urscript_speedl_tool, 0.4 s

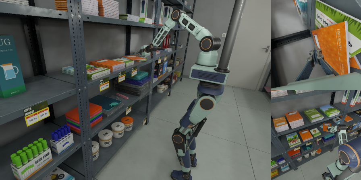R 32 251 1704, -52 35 78, 19 94 -29, 0. Base. Camera 1263, 2 38 93, 100 -5 0

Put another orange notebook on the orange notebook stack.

speedl(in_tool([-0.044, 0.052, 0.106, -0.17, 0.22, 0.11]), a=5)
rq_move(255)
set_base([0.000, 0.000, 0.000])
